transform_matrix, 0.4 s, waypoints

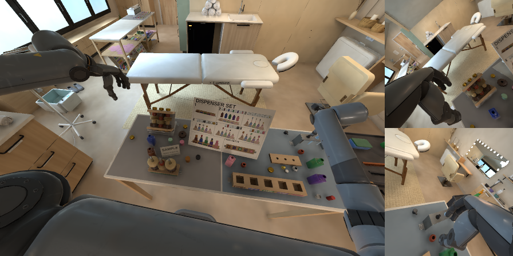R 602 -538 1060, 0 0 -100, 64 -77 0, 44, tips 17 16 123, 26 77 125, 6 77 125, -15 77 121. L 519 391 1243, -1 0 -100, -100 8 1, 63, tips 17 -7 124, 27 -86 125, 6 -87 125, -16 -86 121. Base. Camera 124 13 1579, 60 10 -79, 17 -99 0
right matrix: 0.772 0.636 -0.003 0.602 0.636 -0.772 0.003 -0.538 0.000 -0.004 -1.000 1.060; gripper: 0.044; thumb: 0.017 0.016 0.123; index: 0.026 0.077 0.125; middle: 0.006 0.077 0.125; ring: -0.015 0.077 0.121
left matrix: -0.078 -0.997 -0.008 0.519 -0.997 0.078 -0.004 0.391 0.005 0.007 -1.000 1.243; gripper: 0.063; thumb: 0.017 -0.007 0.124; index: 0.027 -0.086 0.125; middle: 0.006 -0.087 0.125; ring: -0.016 -0.086 0.121
base: 0.000 0.000 0.000

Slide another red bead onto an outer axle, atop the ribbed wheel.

right matrix: 0.960 0.279 0.003 0.573 0.279 -0.960 -0.001 -0.580 0.003 0.002 -1.000 0.923; thumb: 0.017 0.016 0.124; index: 0.026 0.076 0.125; middle: 0.006 0.077 0.124
